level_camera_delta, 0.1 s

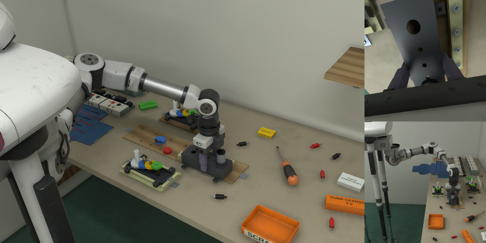R 38 851 1057, 0 100 -1, 60 1 80, 59. Camera 892, -3 55 84, 100 6 0

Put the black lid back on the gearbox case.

R500480500500500500490
